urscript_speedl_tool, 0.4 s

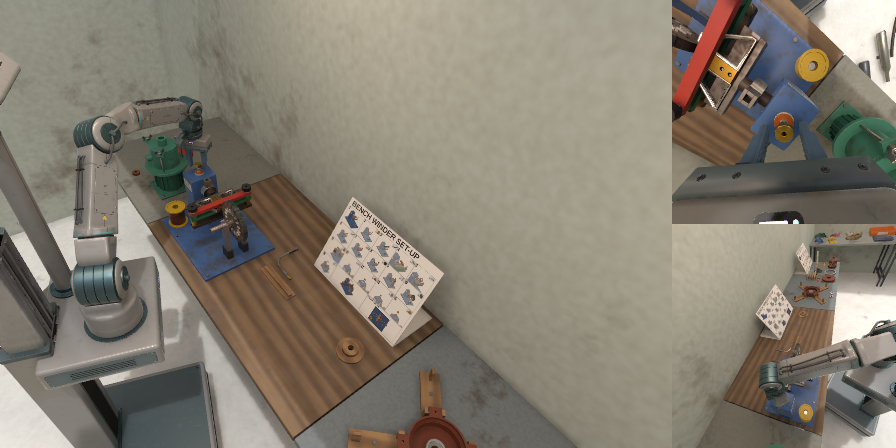R -424 966 1311, 0 100 0, -99 0 16, 42. Base. Camera 2033, 6 68 73, 100 -9 0

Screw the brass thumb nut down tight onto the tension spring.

speedl(in_tool([-0.002, -0.001, 0.000, -0.02, 0.01, -1.95]), a=5)
rq_move(158)
set_base([0.000, 0.000, 0.000])
